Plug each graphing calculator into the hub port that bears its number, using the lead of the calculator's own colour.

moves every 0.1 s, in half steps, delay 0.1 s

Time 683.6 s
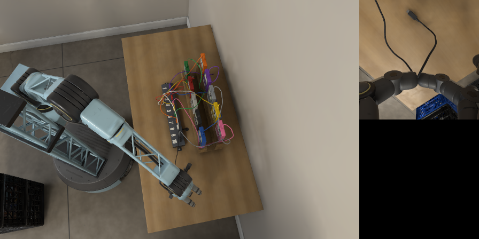C569 R498813285501600503585501447000t500487658i530595676m500507661r470597676e418681338

R513566462
R510568465500496497500
R508570466
R508568469500498500500
R508560477
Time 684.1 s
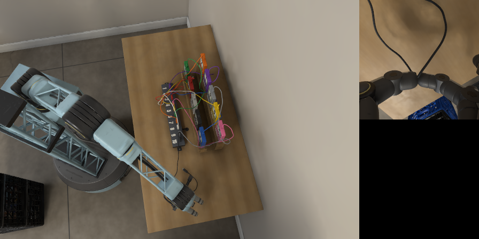C569 R501832274501600504587501450000t500487658i530595676m500507661r470597676e424697328

R506550480499498499500e508538477
R503534486e503526480
R501522490
R503512497
R500504500
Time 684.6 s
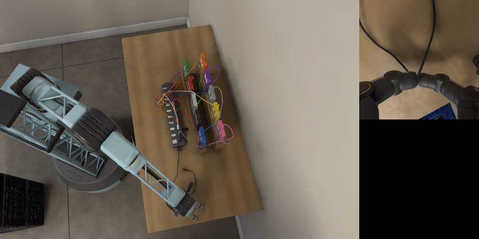C569 R503844269501600504588501452000t500487658i530595676m500507661r470597676e427707323

hold
hold
R500504500
R500506500t500501497i500508496m500497496r500507496
R499506501t500492499i500517491m500509499r500519488
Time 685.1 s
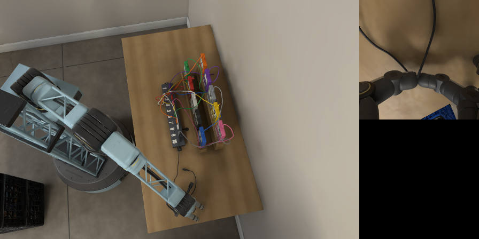C569 R503845269502600503588500452000t500487658i530595676m500507661r470597676e427707323

R500504500t500486501i500522487m500517500r500520487
R500500500t500486501i500519487m500518500r500518488
R500496500i500514489m500512500r500512491
R500488500t500496499m500505500r500508494
R499484501
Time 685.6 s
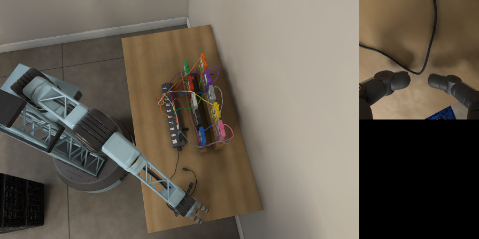C569 R503846269502600503588500452028t500473658i530620661m500525660r470621660e428708323

R499478501
R500474503
R503470511500506500500t500500501r500502498
R504468524499514501500
R504462541496528501500
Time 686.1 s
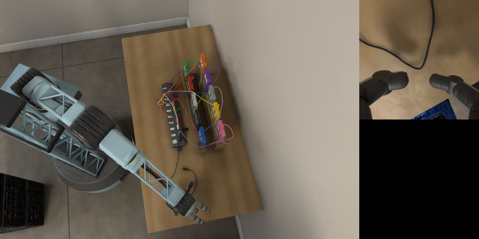C569 R503839271502600503586500449031t500472658i530624657m500526660r470623659e427702326

R508458554493540501500
R510462561493550504500
R511472562493556504500
R513484561492560506500
R513490561493560507500
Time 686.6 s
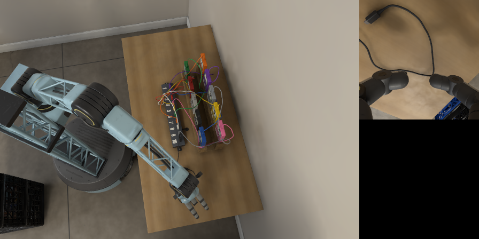C569 R505830284500600498561498420031t500472658i530624657m500526660r470623659e430694342

R514500562494562508500
R514506559494562508500
R516512561496558507500
R516520561496554507500
R513526552497544506500
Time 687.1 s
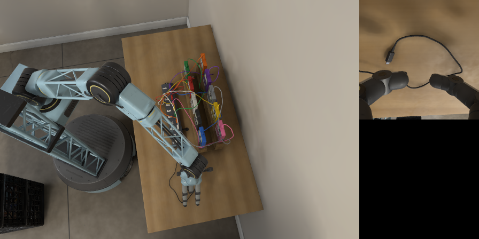C569 R509830301491600495507496400031t500472658i530624657m500526660r470623659e439696361

R513526544499532504500e520526525
R507520530500522503500e514520511
R504516518500512503500e508514508
R503508511
hold
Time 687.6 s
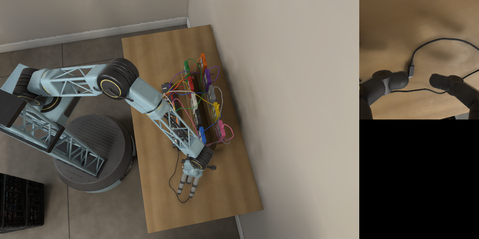C569 R512837311486599497479494402031t500472658i530624657m500526660r470623659e445703369

hold
hold
hold
hold
hold
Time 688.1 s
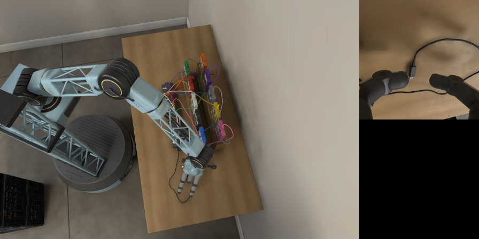C569 R512837312486599497479494402031t500472658i530624657m500526660r470623659e445703369

hold
hold
hold
hold
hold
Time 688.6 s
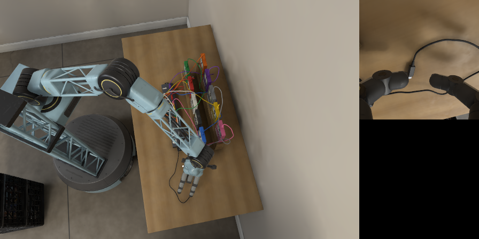C569 R512837312486599497479494402031t500472658i530624657m500526660r470623659e445702369

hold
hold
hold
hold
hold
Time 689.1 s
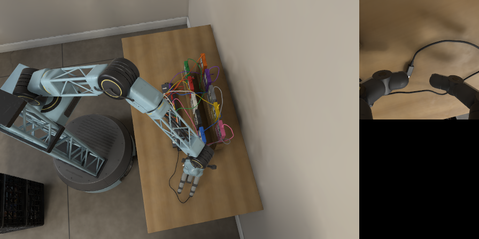C569 R512837312486599497479494402031t500472658i530624657m500526660r470623659e445702369

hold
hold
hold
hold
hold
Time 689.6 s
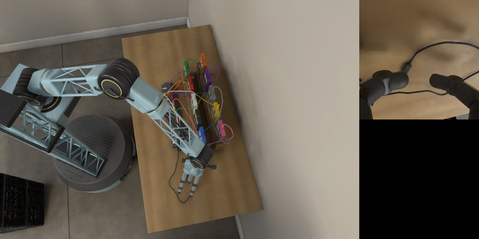C569 R512837312486599497479494402031t500472658i530624657m500526660r470623659e445702369

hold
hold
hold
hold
R500504503500512500500
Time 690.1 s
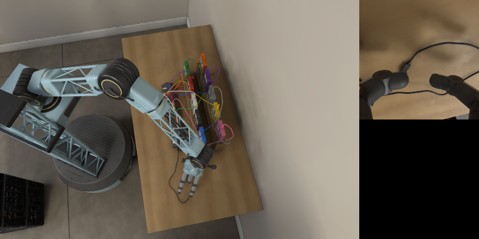C569 R512837312486599497479494402031t500472658i530624657m500526660r470623659e445702369

R500506506500524500500
R499508507500532500500
R500508506500534500500
R500508506500534500500
R499508507500534500500
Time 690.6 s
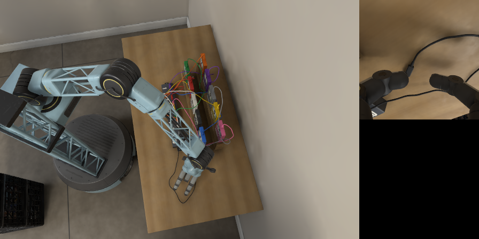C569 R512838313486599500458494409031t500472658i530624657m500526660r470623659e446705370

R499508507500532500500
R500506506500528500500
R500506506500522500500
R499504504500514500500
R499502501500506500500
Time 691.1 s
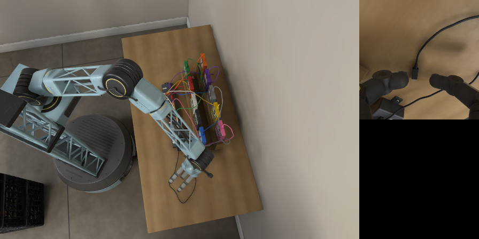C569 R512841315486599504434494425031t500472658i530624657m500526660r470623659e447707371

hold
hold
hold
R500514503499502499500t500504500m500497501r500502498
R500532506499504499500t500505500m500495501
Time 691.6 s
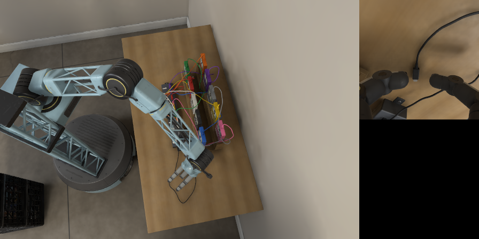C569 R512842315487599504432494427030t500473658i530624657m500525660r470623659e448708371

R500538506500504500500m500495500
R501534501t500504500m500495500
R499528499
R500520500t500499499m500498499
R500512500t500501499i500498502m500495498r500501499
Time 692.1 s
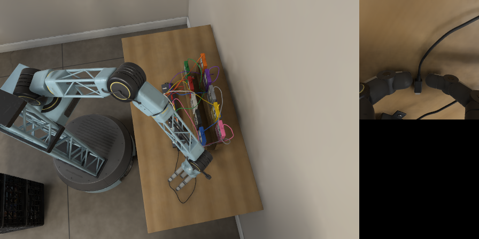C569 R513850316487599505431494428018t500478658i530624657m500519660r470622660e450712371

R499510501i500501499m500499500r500503497
Ri500499500m500498499r500503498
Rt500502500i500497503m500495498r500500499
Rt500500502i500501499m500502501r500503497
Rt500500503
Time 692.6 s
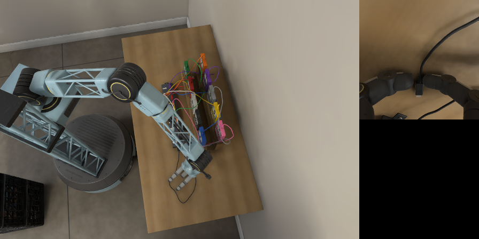C569 R513851316487599505431495428012t500480656i530623658m500515658r470621659e450713371

hold
Rt500499504i500504496
Ri500503497
hold
Rt500498503
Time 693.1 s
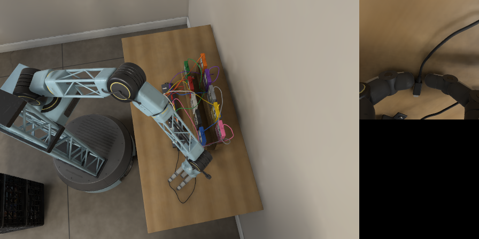C569 R513850316488599505431495428015t500480657i530620661m500519660r470625657e450713370

Rt500500502i500505496m500498500
R493508499t500504501m500495500
R489508497m500495500
R489508497m500495500
Rt500503501m500495500
Rm500495500
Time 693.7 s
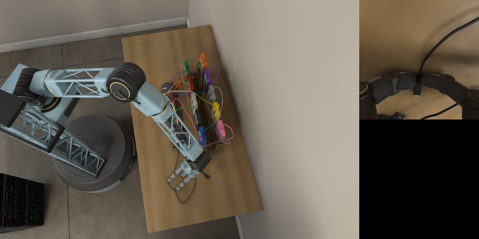C569 R512850316487599505431495428006t500484657i530625657m500513660r470625657e450712370

Rt500498501m500499500
Rt500501500i500498501m500496498r500498502
Rt500503498i500495505m500493496r500493506
Rt500505498i500493506m500491495
Ri500492506r500492506
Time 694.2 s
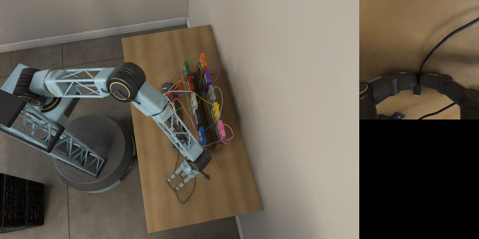C569 R512850316487599505431495428003t500484657i530622659m500511659r470622659e450712370

R497500500499500501500i500492506r500492506
R497492500497500503500i500492506r500492506
R500482503493498507500i500492505m500494498r500492505
R501474501490498510500i500492505m500495498r500492505
R501474501489498511500t500503499i500492505m500496499r500492505
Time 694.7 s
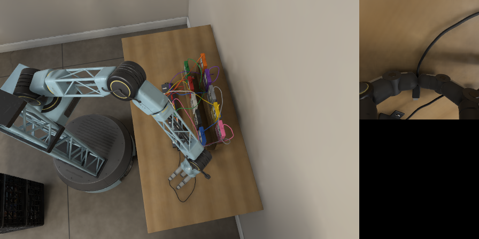C569 R512849316485599502432491427000t500486657i530611668m500507658r470610668e450712373

R500474500490498510500t500502500i500492505m500498500r500492505
R500482500493498507500i500494503r500495503
Rt500502500i500499500r500499500
Ri500502499r500502499
Rt500502499i500503498m500497498r500503498
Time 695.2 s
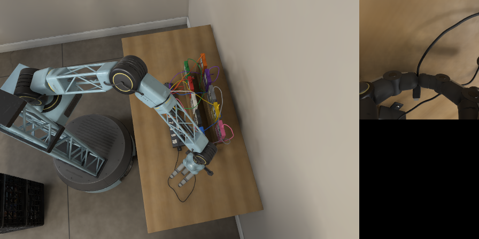C569 R512843316478597495434481427000t500486657i530600674m500507659r470601674e451713379

Ri500502499
Ri500502499r500502499
R500490500
R496470499
R494444497
R492418497
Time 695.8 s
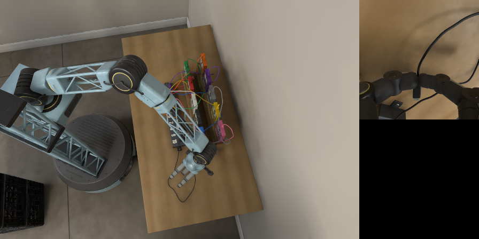C569 R511841316478597495434481427000t500486657i530605671m500507660r470605671e450711379

R490402499501500499500
R489398503t500503499m500496498
R490400507500500494500i500498501m500495498r500498501e459426507
R492406514496498484500t500504498i500496502m500495497r500497502e446412523
R489418517487496476500t500502499i500496502m500496498e436406544
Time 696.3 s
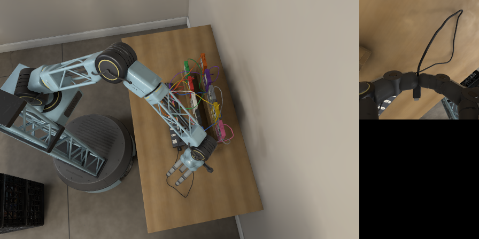C569 R509816316481598495433483427000t500487658i530605672m500507660r470605672e442694381

R490432521479494467500i500499501r500499500
R494446523475494463500t500503499r500501499
R493454521473494462500i500499500m500495497r500499500
R494460523472494463500t500504498i500497501m500494497r500496502
R497464523470496462500t500505498i500496502m500493496r500495503
